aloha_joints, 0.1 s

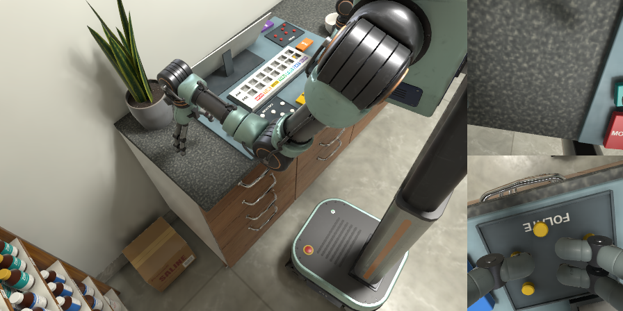R joints -17 28 111 29 -90 -61, 336 -336 51, 2 5 -100, 33 94 5, 15, tips 0 -17 129, 12 15 130, -12 16 131. L joints 21 1 87 1 -108 90, 522 241 124, 0 0 -100, 0 -100 0, 126, tips 0 75 145, 12 -74 147, -12 -74 147. Torso joints 932. Base. Camera -41 615 918, 43 -38 -82, -79 -60 -13
[0.358, 0.012, 1.521, 0.011, -1.880, 1.570, 1.00, 0.000, 0.075, 0.145, 0.012, -0.074, 0.147, -0.012, -0.074, 0.147, -0.295, 0.485, 1.941, 0.505, -1.579, -1.068, 0.12, 0.000, -0.017, 0.129, 0.012, 0.015, 0.130, -0.012, 0.016, 0.131, 0.932, 0.000, 0.000, 0.000]

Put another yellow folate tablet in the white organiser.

[0.359, 0.012, 1.520, 0.010, -1.879, 1.570, 1.00, 0.000, 0.075, 0.145, 0.012, -0.074, 0.147, -0.012, -0.074, 0.147, -0.324, 0.486, 1.935, 0.506, -1.538, -0.906, 0.12, 0.000, -0.016, 0.129, 0.012, 0.016, 0.130, -0.012, 0.016, 0.131, 0.932, 0.000, 0.000, 0.000]
